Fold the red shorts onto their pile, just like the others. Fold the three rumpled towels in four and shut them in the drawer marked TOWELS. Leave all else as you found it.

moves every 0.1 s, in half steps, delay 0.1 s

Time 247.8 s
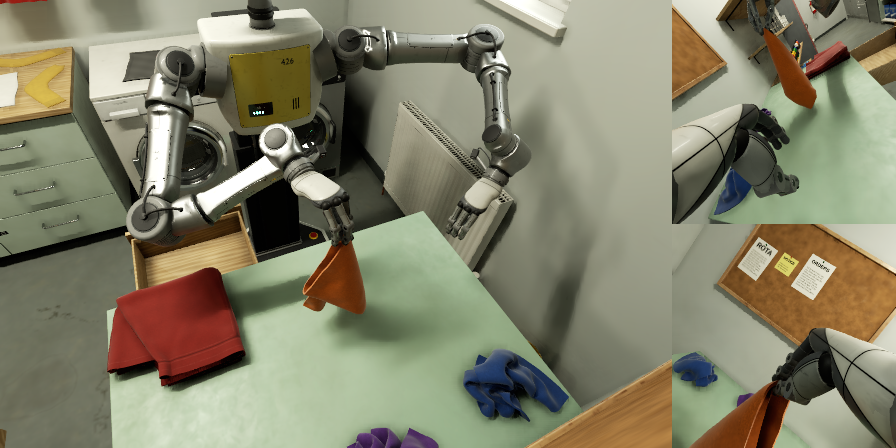C549 R509645372535582454550442436000t517540635i525554636m509558637r489551631e403661392 L592688420488598487566517573050t513482634i525416635m507416635r489416632e607610523

Rt507547474
Rt507547474
Rt507547474
Rt507547474
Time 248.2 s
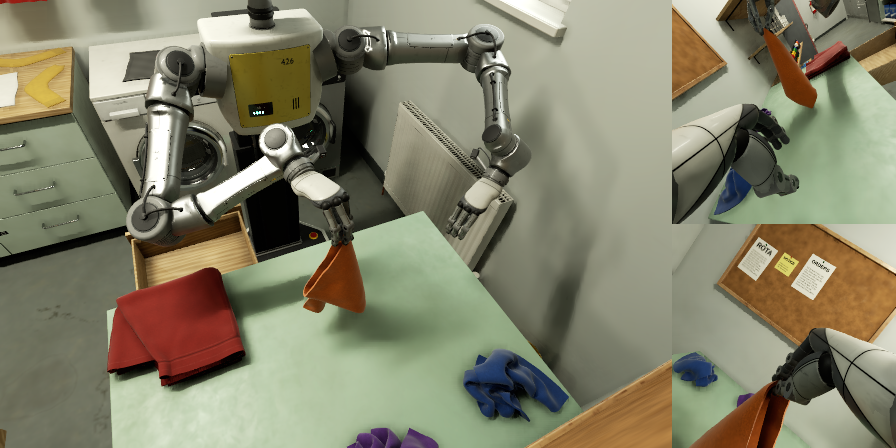C549 R509645372535582454550442436000t517540635i525554636m509558637r489551631e403661392 L592688420488598487566517573050t513482634i525416635m507416635r489416632e607610523

Rt507547474
Rt507547474
Rt507547474
Rt507547474
R496496503500496500500t507547474 L498498500502498502500
R496496503500492500500t507547474 L498498498503496504500
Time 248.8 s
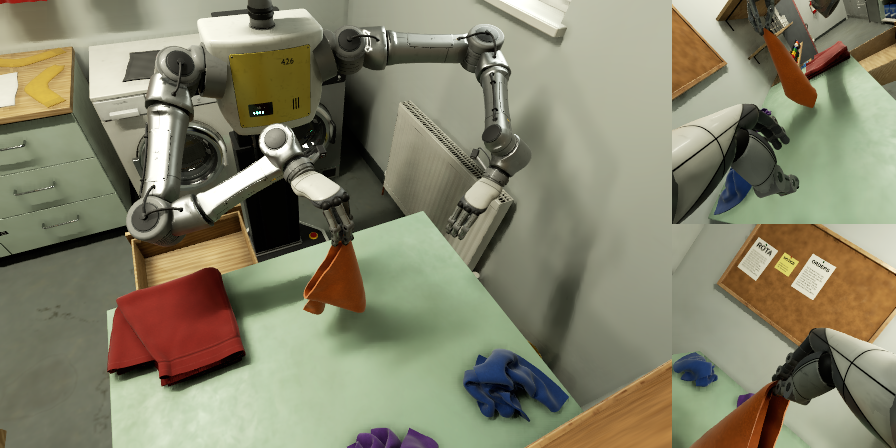C549 R509645372535582454550442436000t517540635i525554636m509558637r489551631e403661392 L592688420488598487566517573050t513482634i525416635m507416635r489416632e607610523

R497496505502486500500t507547474 L495500497505496507500
R495498507502480500500t507547474 L495500495508494509500
R495496507500476500500t507547474 L495500493510492510500
R495496507500474500500t507547474 L493502493511492512500
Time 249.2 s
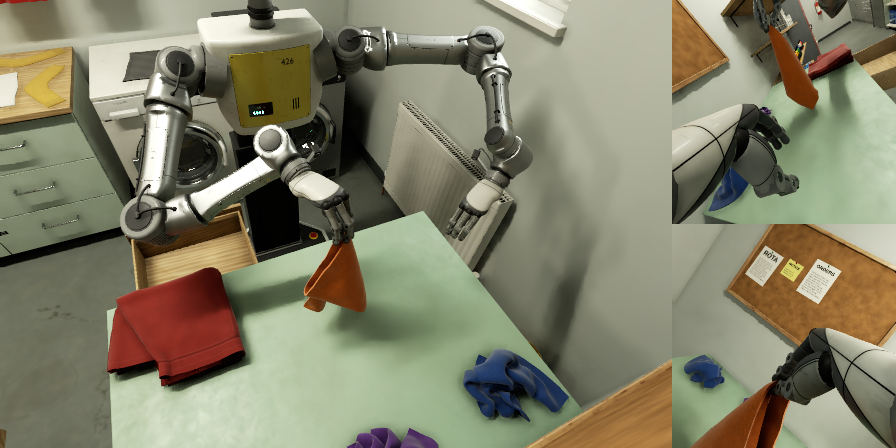C549 R509644373539582459556443440000t517540635i525554636m509558637r489551631e399660392 L592689419484598491563517576050t513482634i525416635m507416635r489416632e607611521

R496496509500474500500t507546474 L493502493511492512500
R496496509500474498500t507546474 L492502491511492512500
R495494507500474498500t507546474 L492504491511492512500
R495496507502472498500t507546474 L492504489511490512500
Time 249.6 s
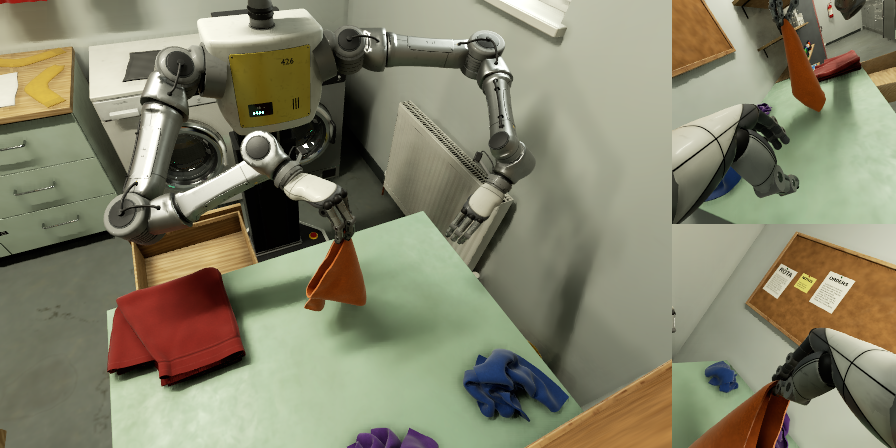C549 R509644374546582466566443452000t517540635i525554636m509558637r489551631e391658391 L590690418476597497557516581050t513482634i525416635m507416635r489416632e607613518

R495496507502472500500t507546474 L490504490513490512500e498506470
R495496507500474500500t507546475 L490504490513492512500
R497496507500474500500t507546475 L492504489511492512500
R497498507500472500500t507546475 L490504490511490512500
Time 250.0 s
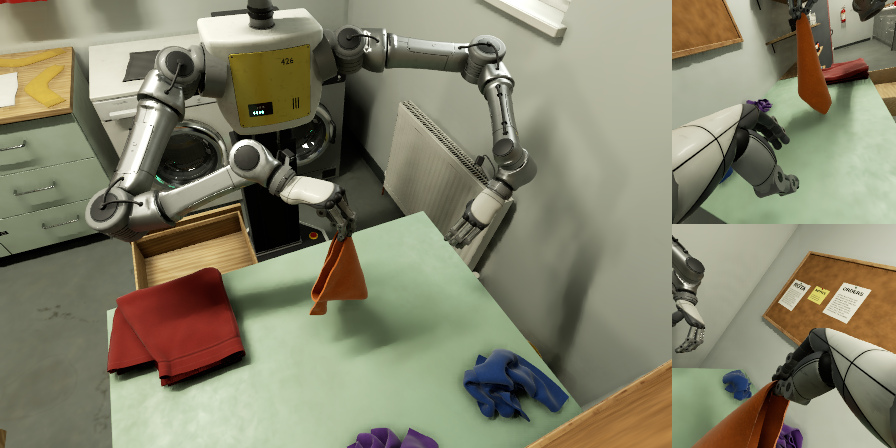C549 R509644376551582474574443463000t517540635i525554636m509557637r489551631e384654391 L589691416468595503551514585050t513482634i525416635m507416635r489416632e607614513

R497496507500472498500t507546475 L490504490511490512500
R497498507502474498500t507546475 L490504490511492512500
R497498507502474500500t507546475 L487506488511492512500
R497498505500472500500t507546475 L489506488511492512500
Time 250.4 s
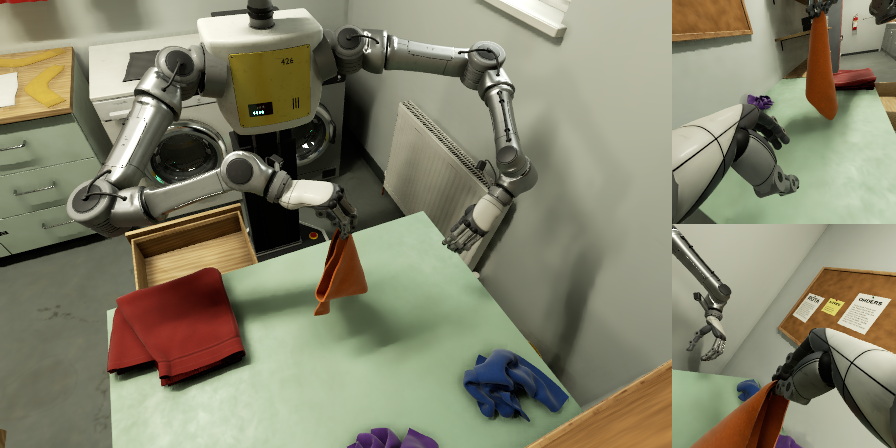C549 R510644377555582486579443480000t517540635i525554636m509557636r489551631e378647389 L587692413458590509543512589050t513482634i525416635m507416635r489416632e607617509

R497498505500472500500t507546475 L489506488509490513500
R499498506500474500500t507546475 L489506488509490515500
R500496508500474500500t507546475 L489506488509492517500
R499498506502472500500t507546475e497398484 L487508488507492517500
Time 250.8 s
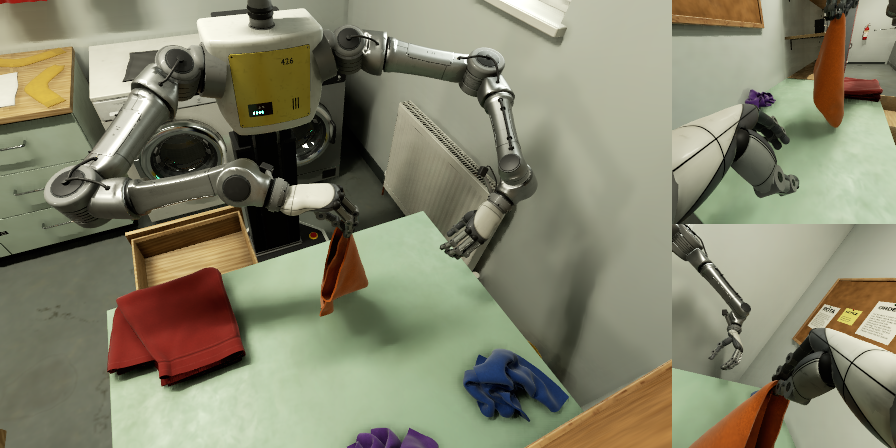C549 R510644379557582496582443496000t517540635i525554636m509557636r489551631e375635387 L585694411449585512536509593050t513482634i525416635m507416635r489416632e606620506

R499498504502472500500t507546475 L487508486505492517500
R498498500500476500500t507546475 L487508486505492517500e491544487
R501496504500476502500t507546475 L487508486507490515500e491548487
R502498510500474502500t507546475 L485510487507490517500
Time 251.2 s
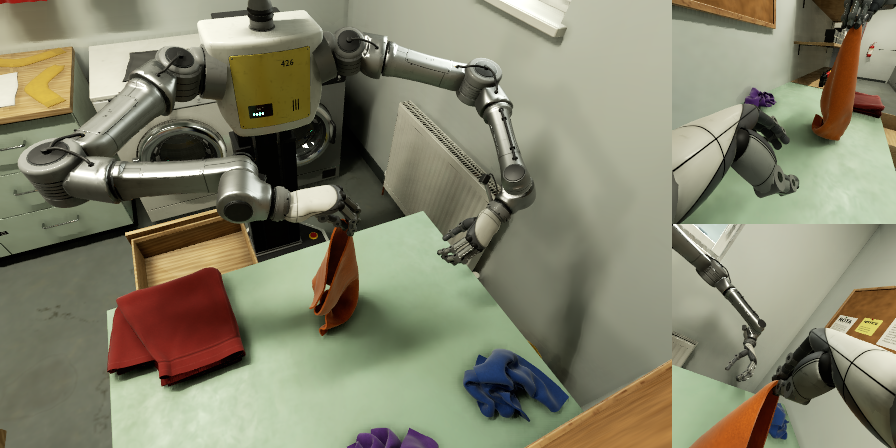C549 R511644380557582507581442511000t517540635i525553636m509557636r489551631e374617385 L582695407438577513530508595050t513482634i525416635m507416635r489416632e605626502

R500498512500472500500t507546475 L484510483507490517500
R500498508500472500500t507546475 L484510481505492517500e486546480
R499500506500472502500t507546475 L482510483505492517500e486546482
R502500508500472502500t507546475 L483512485507490517500e486542482
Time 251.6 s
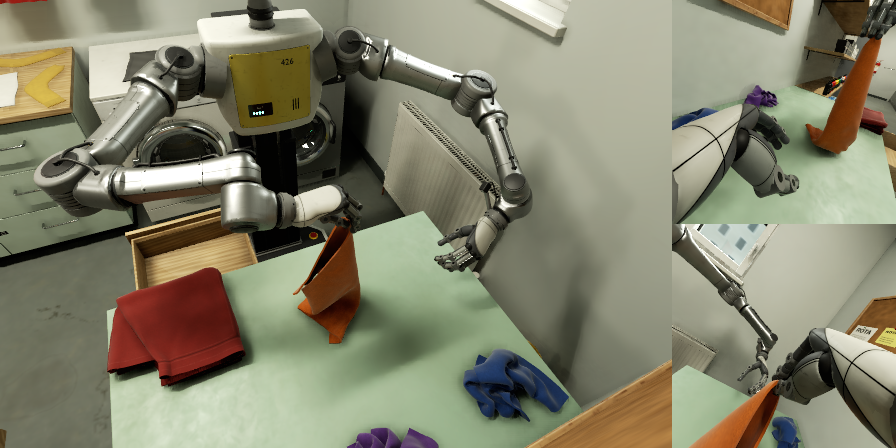C549 R511644381555582518577442526000t517540635i525554636m509557636r489551631e380625384 L579697404428568513523506597050t513482634i525416635m507416635r489416632e603634500

R502500508500474500500t507546475 L480510483507490517500e484542483
R499500506500474500500t507546475 L480510481505492517500e482542479
R499500504500474500500t507546475 L478512482505492515500e482540479
R499500504500474500500t507546475 L476512480507490515500e482542481
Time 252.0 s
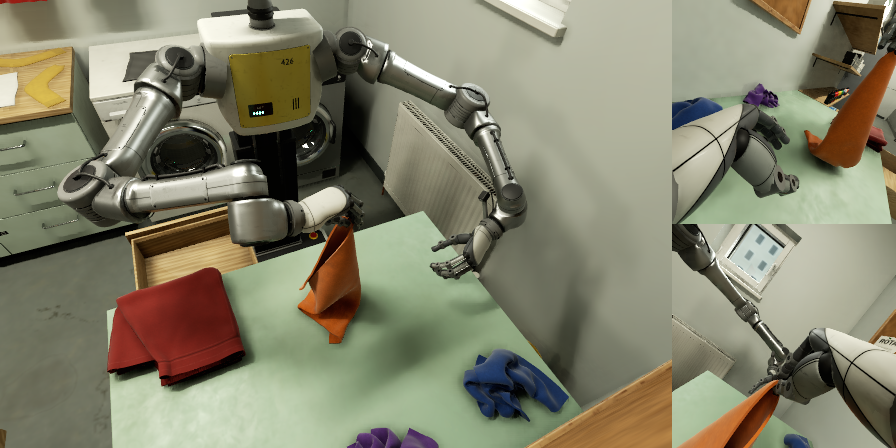C549 R512644383550582528571443541000t517540635i525554636m509557636r489551631e388631383 L575700400419558511516503599050t513482634i525416635m507416635r489416632e600642498

R499502506500474500500t507546475 L474514483507490517500
R497502507500474502500t507546475 L472514483506490519500
R497510507500476502500t507546475 L470512481504492520500
R497520507500480500500t507546475 L466514482502492520500e472550483
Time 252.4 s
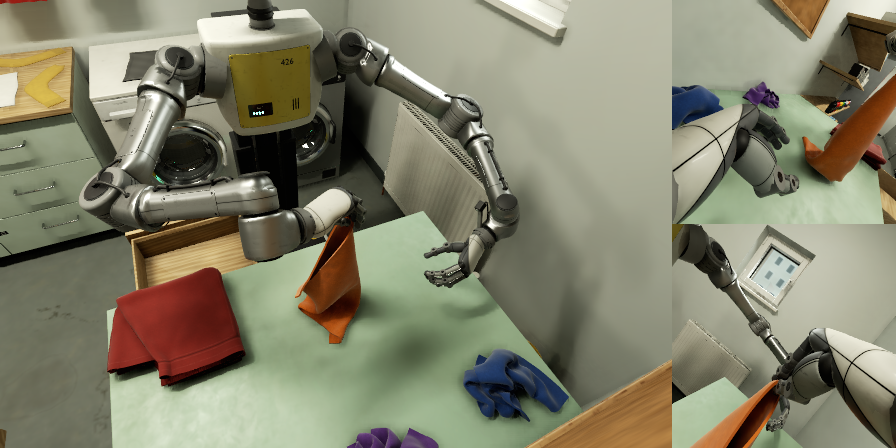C549 R511645384544582537562443553000t517540635i525553636m509557636r489551631e396633382 L570703395412547508509500600050t513482634i525416635m507416635r489416632e597650495

R497522505500484500500t507546475 L470512483499492516500e475548487
R495518505500488500500t507546475 L473510489501494514500e479536488
Rt507546475 L484502493
R496502503t507546475
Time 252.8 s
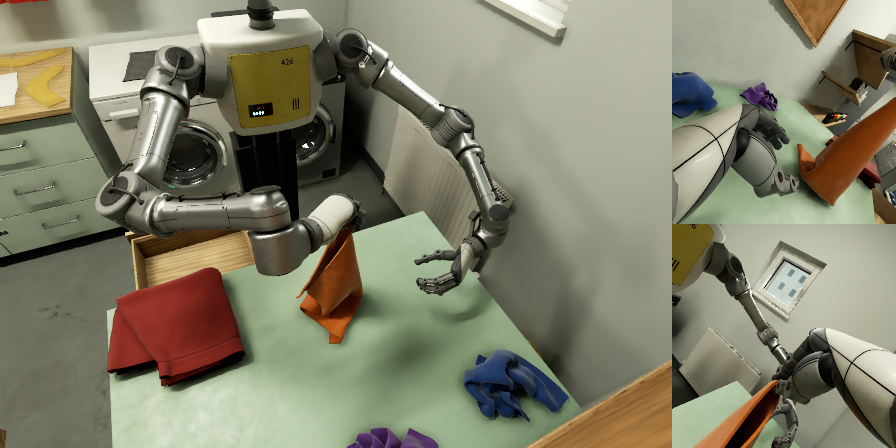C549 R511649385540582542556442560000t517541635i525553636m509557636r489551631e402636383 L565705392407537504505500600050t513482634i525416635m507416635r489416632e593658494

Rt507546475
Rt507546475
Rt507546475 L496498503
Rt507546475
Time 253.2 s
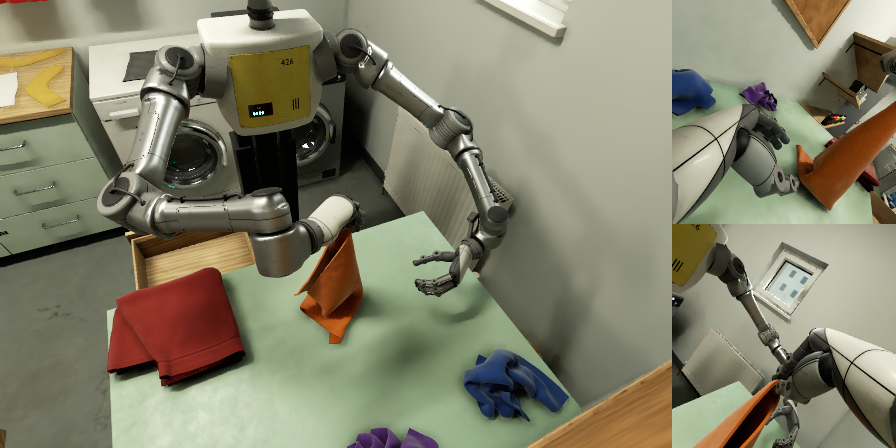C549 R511649385539582542555442561000t517541635i525553636m509557636r489551631e402636383 L564705391406535504504499600050t513482634i525416635m507416635r489416632e593658493

Rt507546475
Rt507546475
Rt507546475
Rt507546475
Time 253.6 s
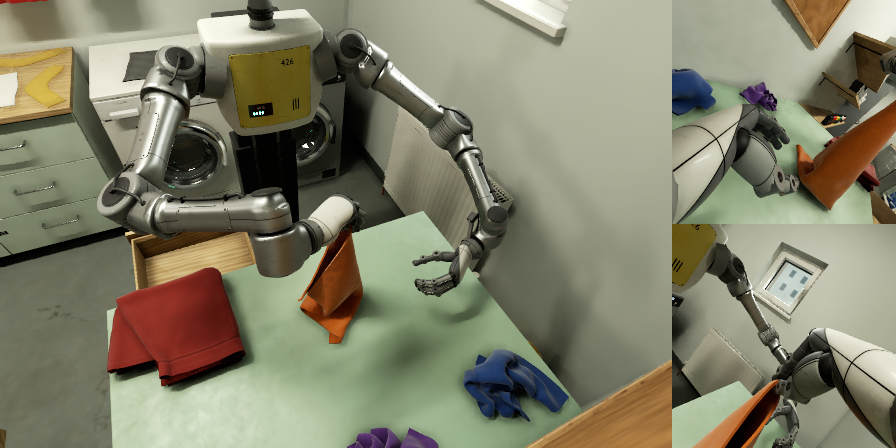C549 R511650385539582542555442561000t517541635i525553636m509557636r489551631e402636383 L564705391406535504504499600050t513482634i525416635m507416635r489416632e593658494

Rt507546475
Rt507546475
Rt507546475
Rt507546475
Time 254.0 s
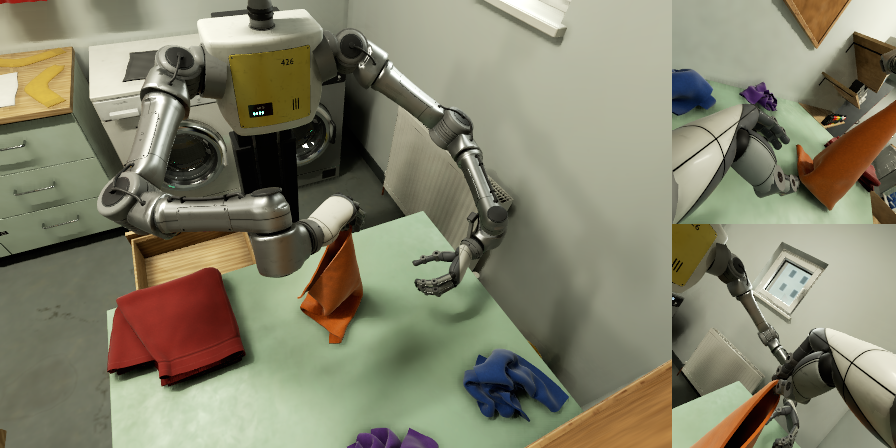C549 R511649385539582542555442561000t517541635i525553636m509557636r489551631e402636383 L564705391406535504504499600050t513482634i525416635m507416635r489416632e593658494

Rt507546475
Rt507546475
Rt507546475
Rt507546475
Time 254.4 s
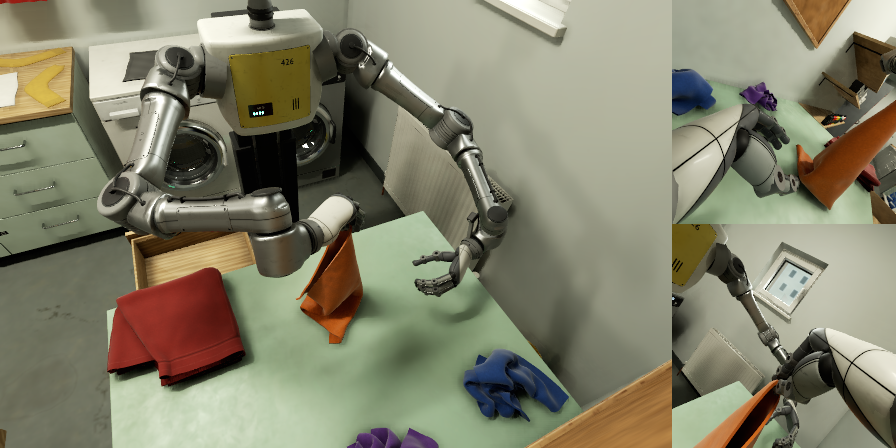C549 R511649385539582542555442561000t517541635i525554636m509557636r489551631e402636383 L564705391406535504504499600050t513482634i525416635m507416635r489416632e593658494

R498492500t507546475 L498490500
R498484500t507546475 L498484500498498500500e498504498
R498472498t507546475 L498474500e497508507
R498464498t507546475 L500468502500498500500
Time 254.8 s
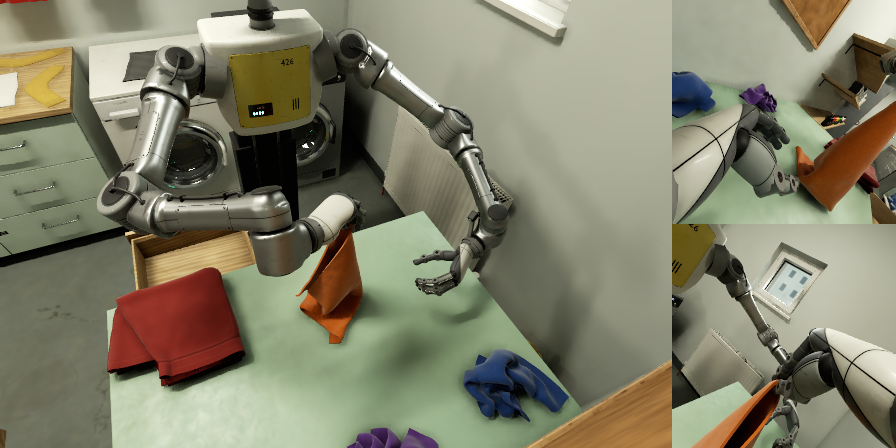C549 R511648385539582542555442560000t517541635i525554636m509557636r489551631e403635383 L564704391406534503503500600050t513482634i525416635m507416635r489416632e593658494

R500456498t507546475e515468493 L502462502500498500500
R499454496t507546475 L502460502500496500500
R499452494t507546475 L500458500500496500500
R499452494t507546475 L502458500500496500500
